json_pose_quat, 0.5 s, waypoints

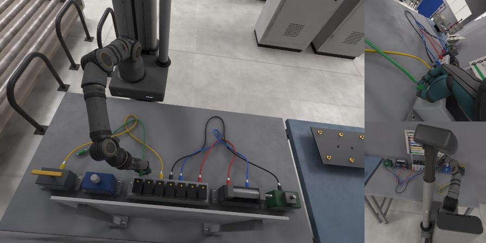R 590 146 56, 11 1 -99, -4 100 0, 10, tips 13 28 104, 20 50 105, 5 50 105. Base. Camera 805 241 825, -52 6 -85, -6 99 11
{"arm": {"position": [0.590, 0.146, 0.056], "rotation": [0.053, -0.018, 0.998, 0.003], "gripper": 0.010, "thumb": [0.013, 0.028, 0.104], "index": [0.020, 0.050, 0.105], "middle": [0.005, 0.050, 0.105]}, "base": [0.000, 0.000, 0.000]}

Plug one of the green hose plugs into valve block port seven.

{"arm": {"position": [0.599, 0.144, 0.055], "gripper": 0.000, "thumb": [0.015, 0.056, 0.090], "index": [0.018, 0.036, 0.099], "middle": [0.004, 0.037, 0.098]}}
